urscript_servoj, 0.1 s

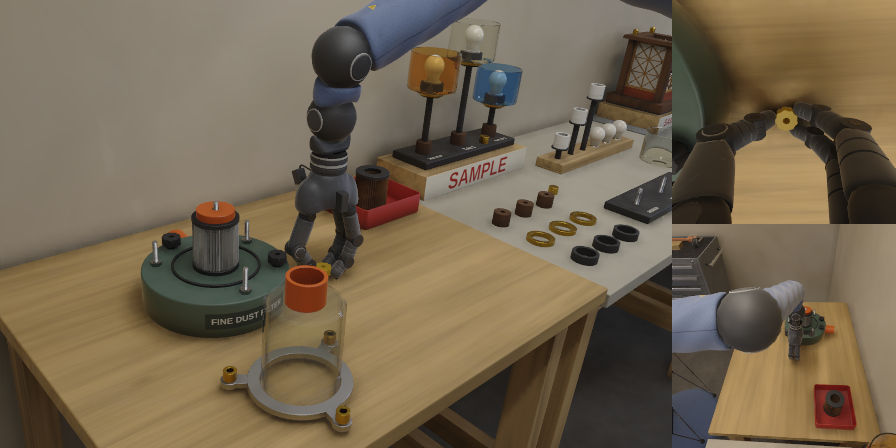R joints 105 31 -124 100 -63 9 -84, 779 -181 802, -1 0 -100, -48 -88 0, 19, tips 0 -21 176, 15 21 178, -15 19 178. Torso joints 636. Camera 387 713 1345, 35 -83 -43, -91 -41 7
servoj([1.8347, 0.5364, -2.1559, 1.7431, -1.0980, 0.1490, -1.4660])
rq_move(223)
set_thumb([0.000, -0.021, 0.176])
set_index([0.015, 0.021, 0.178])
set_middle([-0.015, 0.019, 0.178])
set_torso([0.636])

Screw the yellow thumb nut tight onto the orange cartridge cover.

servoj([1.8353, 0.5368, -2.1556, 1.7440, -1.0985, 0.1491, -1.4655])
rq_move(248)
set_thumb([0.000, -0.013, 0.174])
set_index([0.015, 0.014, 0.175])
set_middle([-0.015, 0.013, 0.176])
